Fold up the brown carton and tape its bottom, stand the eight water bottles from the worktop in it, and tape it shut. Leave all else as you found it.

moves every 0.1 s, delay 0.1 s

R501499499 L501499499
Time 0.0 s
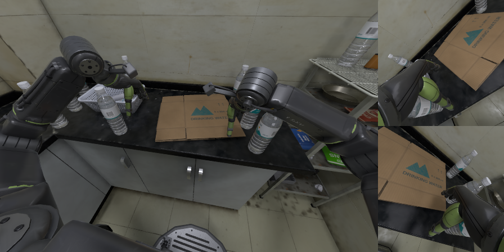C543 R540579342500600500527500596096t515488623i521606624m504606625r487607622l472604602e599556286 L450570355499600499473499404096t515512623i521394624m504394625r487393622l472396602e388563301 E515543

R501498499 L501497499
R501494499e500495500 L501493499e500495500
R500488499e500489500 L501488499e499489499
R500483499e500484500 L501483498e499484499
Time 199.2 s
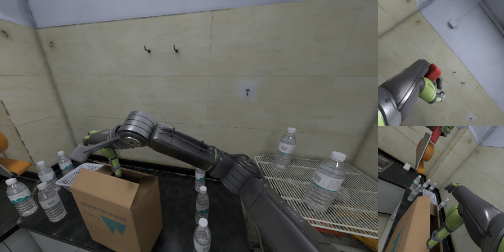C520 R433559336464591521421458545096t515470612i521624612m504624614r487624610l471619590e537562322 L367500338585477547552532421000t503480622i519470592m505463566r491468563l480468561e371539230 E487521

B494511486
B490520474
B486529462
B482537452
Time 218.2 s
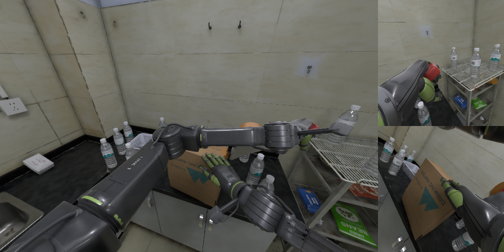C528 R525605335486589544473453584030t556603574i527643597m504653602r482645597l460623585e600597255 L604562339572570504459547422002t497476621i520456580m511462565r492466563l480467562e485556332 E529528

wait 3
L497499497502501503500
L494499495503502503500
L491499494503503503500
Rm499488512 L489500495503503504500
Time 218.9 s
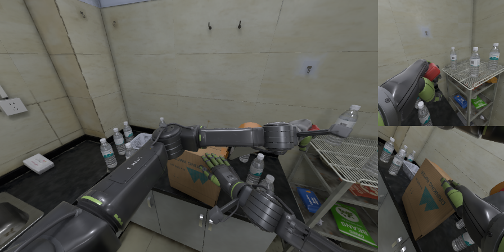C528 R525605335486588545472453584030t556603574i527643597m505653602r482645597l460623585e600597255 L602563338571570504457548424002t497475621i520456580m511462565r492466563l480467562e483556333 E529528

L488500497503502504500
L489499500
L489500504
L490501504
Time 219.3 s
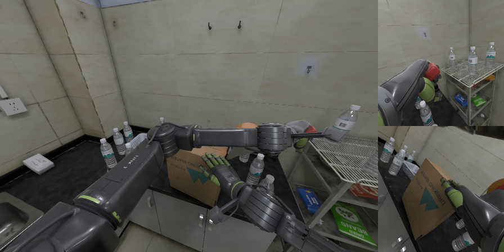C528 R525605335486589544472453584030t556603574i527643597m505653602r483645597l460623585e600597255 L599563337571570503454549426002t497475621i520456580m511462565r492466564l480467563e479556334 E529528

L492504504
L493506503502501504500
Rr499495506 L495509502
L496510502503500505500
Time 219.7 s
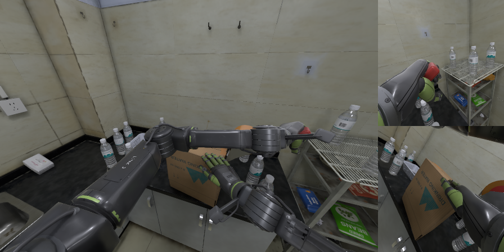C528 R524605335486589544472454584030t556603574i527643597m505653602r483645597l460623585e600597255 L597565338572570502454550426002t497476621i520456580m511462565r492466565l481467564e477558335 E529528

L496510502
Rr499495505 L496509501
L496508501
L497505502
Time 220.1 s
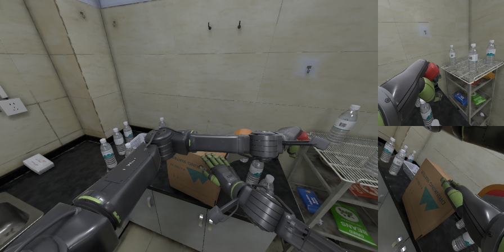C528 R524605335486589544472454584030t556603574i527643597m504654602r482645597l460623585e600597255 L597570337571570503454550426002t497476621i520456580m511462565r492466565l481467564e477561335 E529528

Rr499494506 L497502502502500506500
L496500502
hold
hold
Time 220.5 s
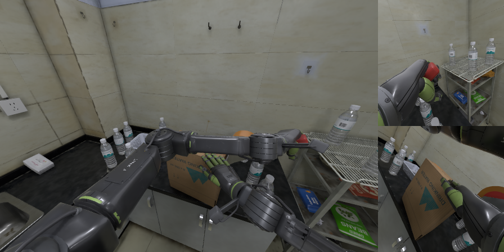C528 R524605335486589544472454584030t556603574i527643597m504653602r482645597l460623585e600597255 L597571337571571502453549426002t497476621i520456580m511462565r492466565l481467564e477561335 E529528

L494495504502499503500
L492492505501499501500
Rr500495506 L489487506499500499500
L486482507498500496500
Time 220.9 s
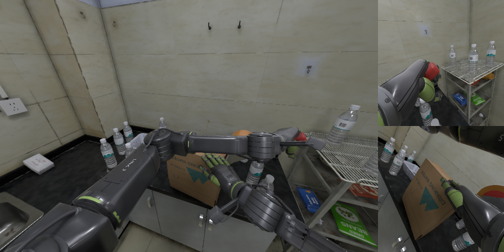C528 R524605335486589544472454584030t556603574i527643597m504654602r482645597l460623585e600597255 L595568338574567501456549425002t497476621i520456580m511462565r492466565l481467564e475562336 E529528

L483480508497499495500
Rr500495505 L482479509497499494500
Rr500494506 L482480510497500494500
Rr500495505 L482480510496500494500
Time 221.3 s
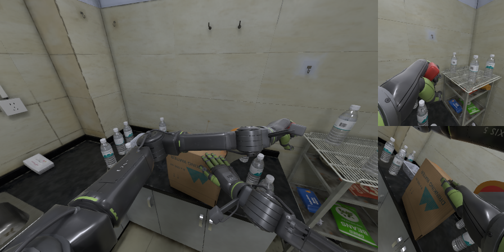C528 R525605335486589544472453584030t556603574i527643597m504653602r482645597l460623585e600597255 L590559341583555497464550421002t496476621i520456580m511462565r492466565l481467564e468565337 E529528

L481482510496500494500
Rr499494505 L481484509497500495500
L485488508498500497500
Rr499494506 L489492506500500499500
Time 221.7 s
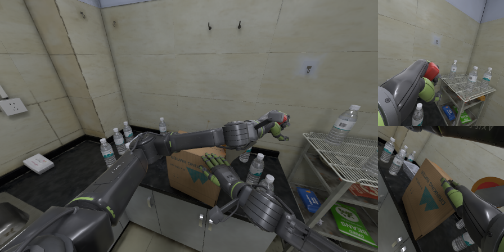C528 R525605335486589544472453584030t556603574i527643597m504653602r482644597l460623585e600597255 L584552344590544493470548418002t496476621i520456580m511462565r492466565l481467564e462568337 E529528

Rr500494507 L493496504501500502500
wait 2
Rr500495506
L497499501
L501499500
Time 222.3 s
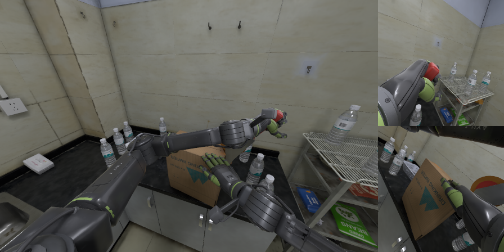C528 R525605335486589544472453584030t556603574i527643597m504653602r482645597l460623585e600597255 L583551345591541492471548417002t497476621i520456580m511462565r492466565l481467564e461569337 E529528

L506497497503500505500
Rr500495505 L513495494503500506500
L520492491503500507500
L520486490503500507500
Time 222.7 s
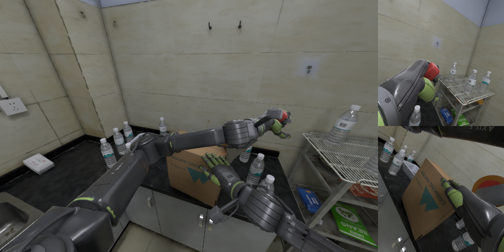C528 R525605335486588545473453584030t556603574i527643597m504653602r482645597l460623585e600597254 L588551343590544493470548418002t496476621i520456580m511462565r492465563l480467562e468566337 E529528

L515479491
Rm500487512 L507471496
L499465500i500499499
Rr500494506 L488464504501500501500
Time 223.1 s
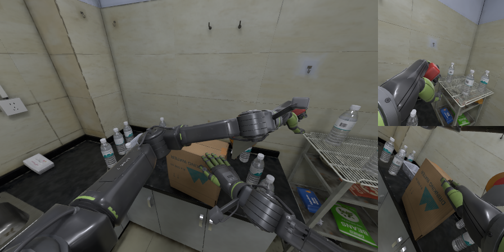C528 R525605335486588545473453584030t556603574i527643597m504653602r482645597l460623585e600597255 L593541341588547494469549418002t496476621i520456580m511462565r492465563l480467562e472557336 E529528

L479468509500500499500
L468475516499500498500
L460481520498500497500
L454484522498500496500e456502504
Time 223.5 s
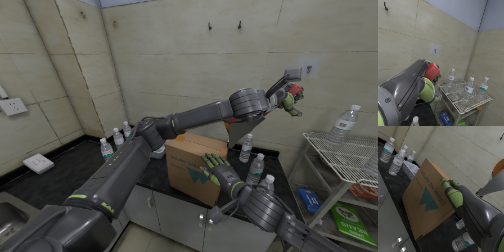C528 R525605335486588545472453584030t556603574i527643597m504653602r482645598l460623585e600597255 L583529347590542493471549418002t496476621i521455580m511462565r492466563l480467562e461553338 E529528

Rm500488511 L453487523498500496500e454501501
Rr501495505 L453488524497500496500e453500498
L453489524497500497500e457502496
Rr501495506 L453486522498500496500e456498493
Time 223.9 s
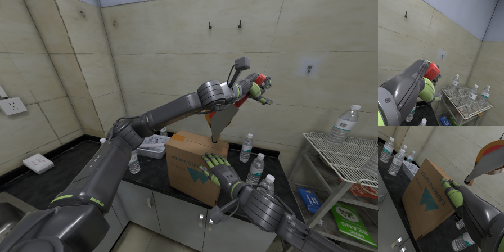C528 R525605334486588545473453584030t556603574i527643597m504653602r482645597l460623585e600596254 L563523357594534491476546415002t496476621i521455580m511462565r492466563l480467562e443554337 E529528

Rm500487512r501494506 L452489524498500496500e458499491
Rr501495506 L453491524498500496500e461499489
L453491524497500496500e463495487
L453492523497501496500e464495485
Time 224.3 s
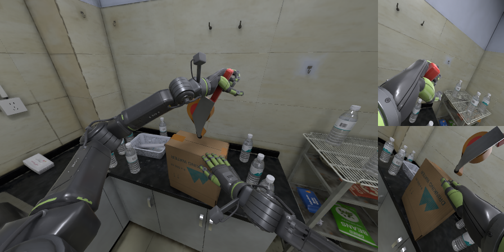C528 R525605335486588545473453584030t556603574i527643597m504653602r482645597l460623585e601597254 L542519368596525490480545413002t496476621i521455580m511462565r492466563l480467562e425555333 E529528

Rm500487513 L453494523498501496500e468498485
L454495523498500496500e474506487
Rm501488512r501495505 L454496523497500496500e481512490
L454497522497501496500e484515491
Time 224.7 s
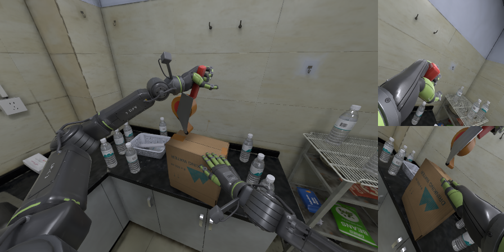C528 R525606335486588545473453584030t556603574i527643597m504653603r482645598l460623585e601597254 L521517380598515489484542411002t496476621i521455580m511462565r492466563l480467562e413557327 E529528

L453497523498501496500
L453496523498500496500
L453497523498500496500
L455497522498500496500
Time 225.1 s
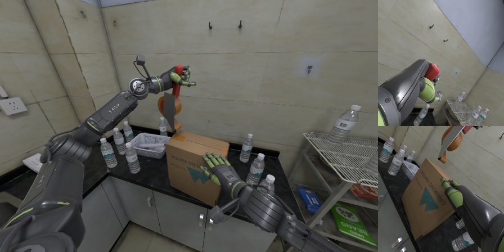C528 R525605335486588545473453584030t556603574i527643597m504653602r482645598l460623585e601597254 L501515390599506489487539409003t496476621i521455580m511462565r492466563l480467562e409563324 E529528

L459497520498500496500
L470498514499501497500
L480498509
L491498503500500500500
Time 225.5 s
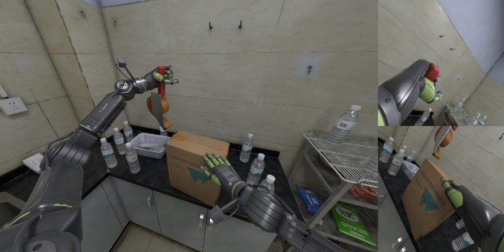C528 R526605335486588545473453584030t556603574i527643597m504653602r482645598l460623585e601597254 L485515399599499488489537408003t496476621i521455580m511462565r492466563l480467562e409566324 E529528

Rm501488511
hold
hold
hold
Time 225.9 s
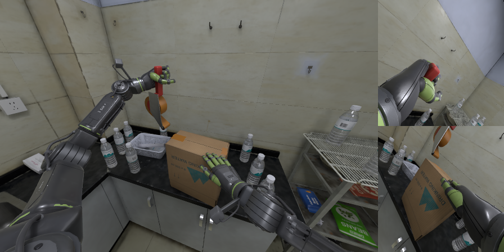C528 R525605334486588545473453584030t556603574i527643597m505653602r483645597l460623585e601597254 L483515399599498488490536407003t496476621i521455580m511462565r492465563l480467562e409566324 E529528

L501498499
L501500499500500501500
Rm500489511 L501503498499500500500
L500509498498499499500
L499515498498498497500
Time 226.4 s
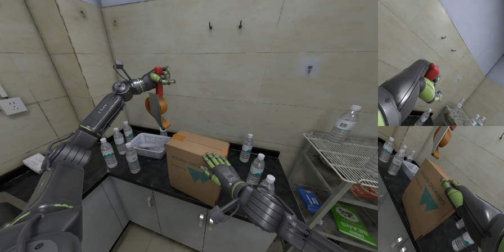C528 R525605334486588545473453584030t556603574i527643597m504653602r483645597l460623585e601597254 L483516400599496488491535407003t496476621i521455580m511462565r492465563l480467562e408568323 E529528

L499520498497498496500
Rr500495505 L500522498496498496500e497521493
L500522498496499496500
L500522498497499496500
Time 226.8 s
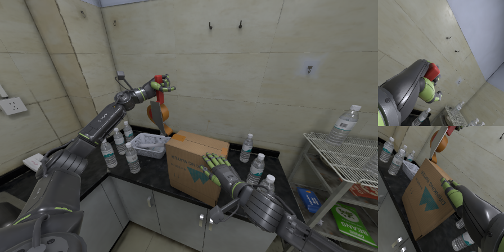C528 R525605335486588545473453584030t556603574i527643597m504653602r482645597l460623585e601597254 L482525400599488492496530405003t496476621i521455580m511462565r492466563l480467562e406576320 E529528

L502518496498499496500e502522494
Rr501495506 L507514494498499498500e505521496
Rm501488512l501500501 L511509493498499499500e506516498
L514504492e504509499
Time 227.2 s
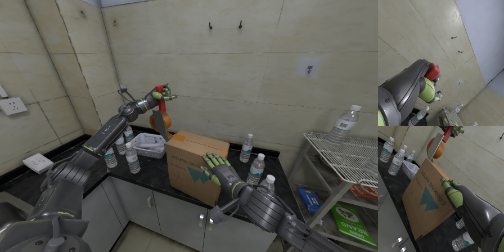C528 R526605334487589545473453584030t556603574i527643597m504654602r482645597l460623585e601597254 L484533399598483495500527404003t496476621i521454580m511462565r492466563l480467561e407584317 E529528

L514501491499501499500i500499499e502505499
Rl500498502 L513499492498501498500m501498493e501502500
Rl500497503 L511498494497500496500i500498498e501502500
Rl500498502 L510497495e501502500
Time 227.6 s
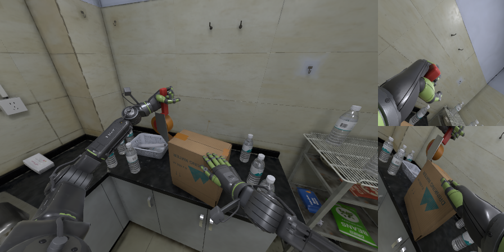C528 R526605334487588545474453584030t556603574i527643597m503653602r482645598l461623586e601597254 L488535396599484494499528404003t496476621i521453579m511463566r491466563l479467561e408585317 E529528

Rm503488511r502495505l499501499 L509497495496501495500i500498499e501502500
Rm504489511 L507497495i500499499e500502499
Rl499500499 Le500502499
Rm505489511r502496505
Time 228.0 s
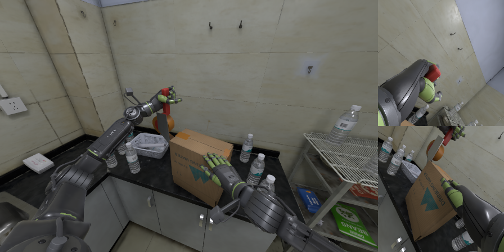C528 R526605334487588545474453584030t556603574i527643597m503653602r482645598l460623585e601597254 L489535396599484494499529404004t496476621i521451577m510463566r491466563l479467561e408585318 E529528

Rl500501499 L505497497
Rl501500500
Rr502496504
Rm505489511r501495505l500499501 L503497499
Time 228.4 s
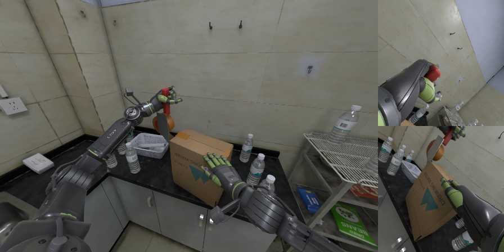C528 R526605334486588545474453584030t556603574i527643597m503653602r483645598l460623585e601597254 L489535395599484494498529404004t496476621i521451577m510463566r491466563l479467561e408585318 E529528

Rr501496504 L499497501
R499506499r501496505 L495497504
R499503499 L493497508496501495500e504501502
R500498500m505489510 L494497512496503496500
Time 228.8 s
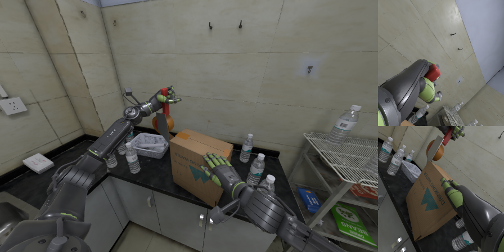C528 R526605334486588545474453584030t556603574i527643597m504653602r484645598l460623585e601597254 L487535397598483493498528404004t496476621i521451577m511463565r491466563l479467561e409586318 E529528

R500493503r500495505 L499497513496505498500
R500491510496501499500r499497502 L505497513497507499500i500499499
R500492518497502499500m502493506r498500499 L509497511498508500500
R500494525498503499500m501494505r499503497 L509497507498507501500i500498499
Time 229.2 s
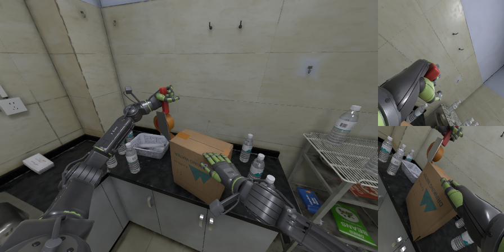C528 R526602338487590542475456586026t556603574i527643597m508646609r484640602l460623585e599593258 L487535403597481485490525404004t497475621i521451576m511463565r492466563l479467561e417585324 E529528

R501495531499504500500r499504496 L506497503499505501500i500498499
R501497533499504500500m499499501 L504497500
R501498533500505500500m499501499 L502497499500501500500i500498499
R501501528500504500500m498502498
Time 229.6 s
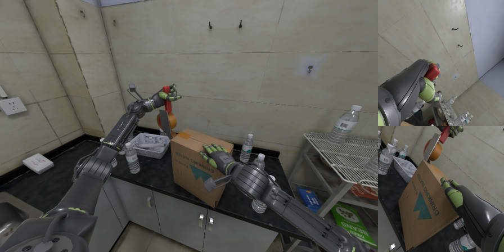C528 R526601351490590541479457588025t556603574i527643597m508644611r482644598l460623585e592590265 L489535405596482479484523404005t497475621i521448575m511463565r492466563l479467561e421583326 E529528

R501504521500503500500m497503497
R501508512m497503497e492499506 L502497496
R500512504501501500500m497504497e496503501 L504497495
R501513500m498502498 L506498494499500500500
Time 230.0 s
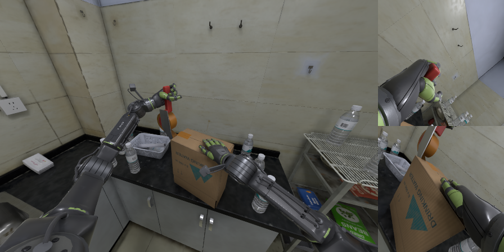C528 R526603360492590542483457589028t556603574i527643597m505651604r482644598l460623585e589590267 L489534405596481479484524404007t497476621i521447575m511463565r492466563l480467561e421583326 E529528

R501512498m499500500 L508498493
R501510498t502499500m499500500 L510498492498500498500
Rt502499501 L511498492
R502508498i500498502m500499502 L511498493
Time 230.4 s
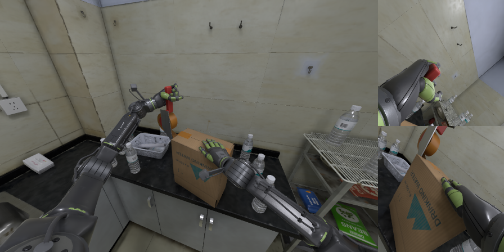C528 R526606360491589544483455588030t556604573i526645595m503655600r482646596l460623584e589592267 L492535403596482479484524404006t497476621i521447575m511463565r491466563l479467561e420584326 E529528

L509497494
Rt499499503m500498503r501498503 L507497495
Ri501498503r501497503
Rt498499503m501497504l501499501 L505498497
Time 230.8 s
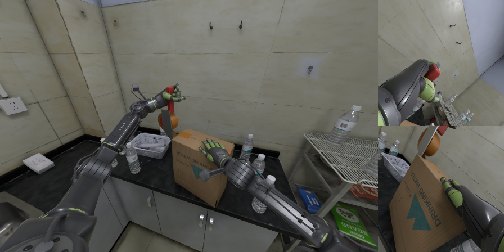C528 R527605360491589545483454587031t557604573i526645595m503655600r482646596l460623584e590592266 L493535402597484479483525405007t496477621i521447575m511463566r491466563l479467561e420584326 E529528

Ri501497503
Rt497499503r501497504l501499502
Rm501495505 L505497498
Rm501495505 L505497499
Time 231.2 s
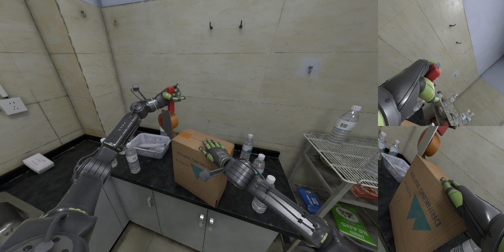C528 R527605361491589545484454587030t556604574i527644596m504655601r482646596l460623585e590592266 L494535402597485479483525405006t497476621i521447575m511463566r491466563l479467561e421584326 E529528

Rt497500503i500497503m501496504r501497504l500499500 L506496500
Ri500497503m501497503 L507495502
Ri500497504r501498503l500499501 L508493503496501495500
Ri501498503l500500499 L508492503
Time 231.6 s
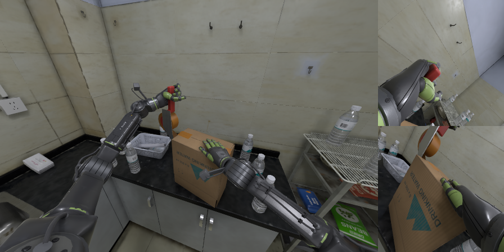C528 R527605361491589545484454587030t556604575i527643597m504654602r482645598l460622586e590592267 L494534403597485479483525405006t497475621i521447575m511463566r491466563l479467561e423583327 E529528

Rt499499502r501498502l500500499 L507490502
Rr501497503l500500499 L506488500
Rt498500502r501497503l500500498 L505486499
Rm501498503r500498501l500500498 L504484498
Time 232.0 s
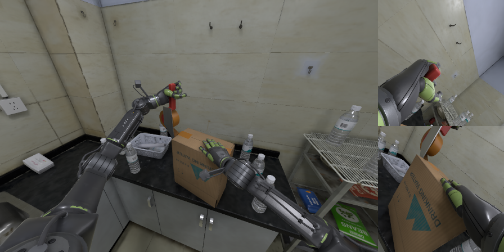C528 R527605361491589546484453587030t556604575i527643597m504653602r483644598l460622587e590592266 L495531405596485478482524405007t497476621i521447575m511463566r491466563l479467561e424580329 E529528

Rr500498501l500501497 L505484497
Rt497500501r500498501l499502496 L507484496497500496500
Rt499500501m501499501r501498500l499503495 L510486493498500497500
Ri500498502m501497502l499503494 L513487490498500498500
